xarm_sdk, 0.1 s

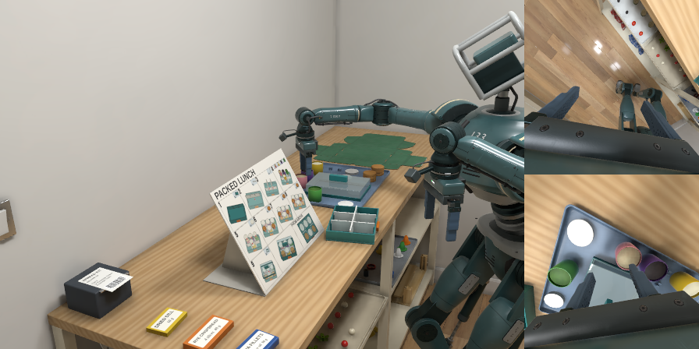R 503 -487 89, -1 -1 -100, 12 -99 1, 61. L 336 327 220, 0 0 -100, 0 -100 0, 110. Base. Camera 841 1389 751, -8 -94 -34, -99 10 -3
right.set_servo_cartesian([503.0, -487.1, 89.0, 179.7, 0.7, 6.9])
right.set_gripper_position(468)
left.set_servo_cartesian([336.5, 327.4, 220.3, 179.7, -0.1, 0.0])
left.set_gripper_position(850)
base.move(0.0, 0.0, 0.0)

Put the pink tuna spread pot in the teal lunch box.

right.set_servo_cartesian([510.8, -515.7, 90.0, 179.4, 0.3, 9.4])
left.set_servo_cartesian([336.5, 327.5, 220.2, 179.7, -0.1, 0.0])
base.move(-0.1, 0.0, 0.0)
